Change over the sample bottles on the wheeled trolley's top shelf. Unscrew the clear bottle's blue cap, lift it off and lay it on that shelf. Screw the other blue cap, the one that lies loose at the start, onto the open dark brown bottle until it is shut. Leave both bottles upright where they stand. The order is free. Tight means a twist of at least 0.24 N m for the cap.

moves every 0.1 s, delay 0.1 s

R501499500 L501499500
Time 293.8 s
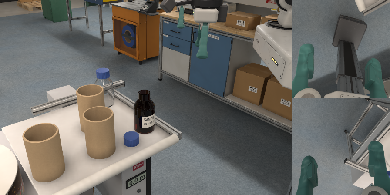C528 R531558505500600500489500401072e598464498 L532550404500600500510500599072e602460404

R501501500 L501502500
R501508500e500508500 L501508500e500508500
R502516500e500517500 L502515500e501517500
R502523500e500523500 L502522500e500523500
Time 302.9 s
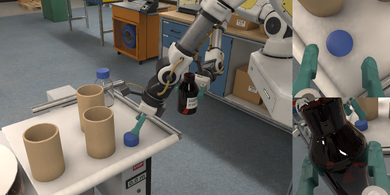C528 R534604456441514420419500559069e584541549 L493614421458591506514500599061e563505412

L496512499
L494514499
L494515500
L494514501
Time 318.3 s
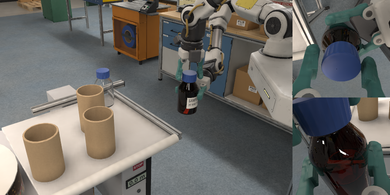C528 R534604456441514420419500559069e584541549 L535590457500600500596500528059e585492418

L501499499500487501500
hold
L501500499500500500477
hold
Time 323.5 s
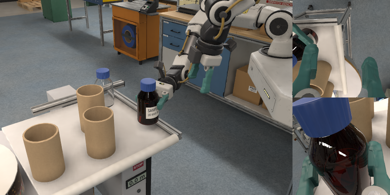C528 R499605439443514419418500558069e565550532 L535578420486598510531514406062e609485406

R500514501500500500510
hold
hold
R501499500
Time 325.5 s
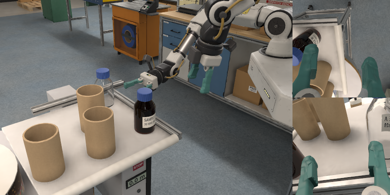C528 R484611478426514435434500575072e572550541 L535578420486598510531514406062e609485406

R470498523501507500500
R478498516501505500500
R489499508500503500500
R497499502
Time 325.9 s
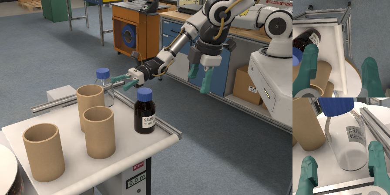C528 R471610488420514441441500581072e569552537 L535578420486598510531514406062e609485406

hold
hold
hold
R496500496
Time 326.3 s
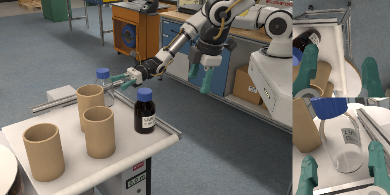C528 R470610489420514442442500581072e569552537 L535578420486598510531514406062e609485406

R490501492
R487501489
R487502488
R486502489
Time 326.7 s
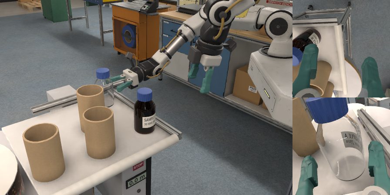C528 R465611486420514442442500581072e566554534 L535578420486598510531514406062e609485406

R487501490
R489501491
R491500492
R495500495
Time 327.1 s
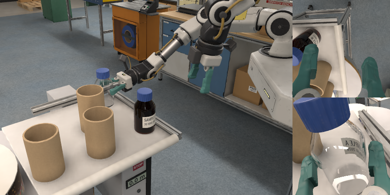C528 R460612481420514442441500581072e563557528 L535578420486598510531514406062e609485406

hold
hold
R502498500500500500483
hold
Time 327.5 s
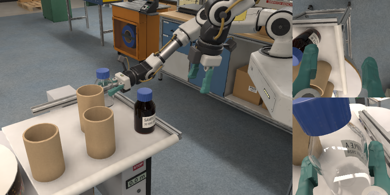C528 R459612481420514442442500581072e562558527 L535578420486598510531514406062e609485406

hold
hold
hold
hold
R501488499
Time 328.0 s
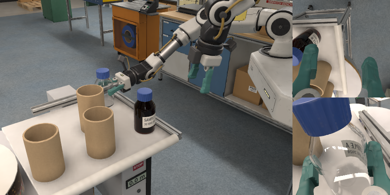C528 R459612481420514442442500581068e562558527 L535578420486598510531514406062e609485406

R503477499
R517473494500498500500
R533476488500496500500 L502499501500501500504
R544485484500494501500 L502499509499504500500
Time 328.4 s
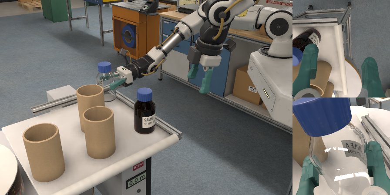C528 R463605479420515441441500581068e564552530 L535578420486598510531514406062e609485406

R549493481500493501500 L502500519497509500500
R550498481499492501500 L501502529496514499500
R551499481499492500500 L500503537496517498500
R552500482500493500500 L500503541496518498500
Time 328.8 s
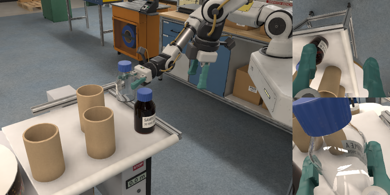C528 R482602473426514434434500575068e571546539 L535579429488599508517510402066e606485407

R551499482500493500500 L501502541496519499500
R551499482499493500500 L502502542497519499500
R552500482499493501500 L502503542497518498500
R552502482500493501500 L502504538498514498500
